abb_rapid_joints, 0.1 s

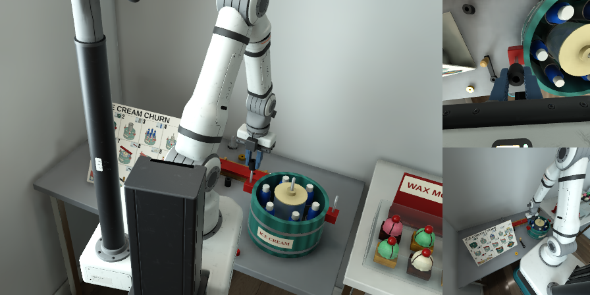R joints 22 21 139 0 20 -5, 378 -126 970, 0 0 -100, -29 -96 0, 22. Torso joints 599. Base. Camera -750 -181 1852, 80 11 -59, 18 -98 6
MoveAbsJ [21.7,21.3,138.8,0.5,19.7,-5.3], vmax, fine, tool0;
g_MoveTo 21.5;
Set_torso [599.2];
Set_base [0.0,0.0,0.0];

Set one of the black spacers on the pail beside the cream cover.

MoveAbsJ [21.7,24.9,138.9,0.5,16.2,-5.4], vmax, fine, tool0;
g_MoveTo 16.4;
